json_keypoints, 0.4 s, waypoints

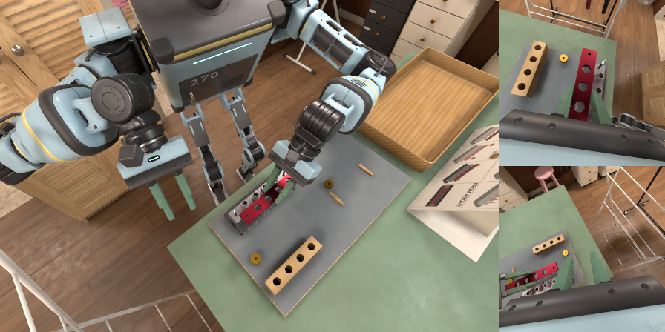R 534 -250 268, 64 -1 -77, 0 -100 1, 31. L 535 -47 130, 16 -62 -77, -97 -25 0, 32. Base. Camera 761 -202 702, -48 20 -85, 46 89 -5
{"right": {"points": [456.4, -249.0, 359.5, 533.6, -224.6, 267.4, 533.7, -275.2, 267.9]}, "left": {"points": [516.5, 27.3, 222.2, 510.5, -53.1, 129.7, 560.4, -40.2, 129.6]}, "base": [0.0, 0.0, 0.000]}

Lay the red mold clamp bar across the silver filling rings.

{"right": {"points": [456.4, -249.1, 359.6, 533.5, -224.7, 267.4, 533.6, -275.4, 268.0]}, "left": {"points": [499.1, 18.7, 221.2, 508.3, -57.8, 128.7, 527.8, -52.7, 128.7]}}
